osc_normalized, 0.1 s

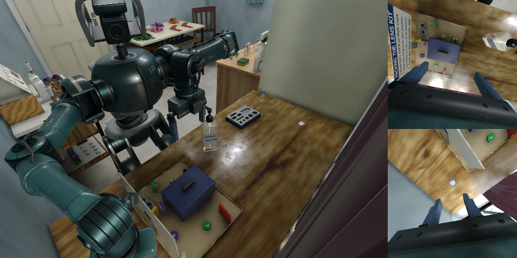R 596 -358 247, -1 -1 -100, 50 86 -1, 50. L 416 -21 334, 0 0 -100, 0 100 0, 110. Base. Camera 792 -346 744, -56 52 -65, 70 71 -5

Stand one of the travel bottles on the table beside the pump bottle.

[0.000, 0.000, -0.121, 0.000, 0.000, 0.000, 0.09, 0.000, 0.000, 0.000, 0.000, 0.000, 0.000, -1.00, 0.000, 0.000, 0.000]
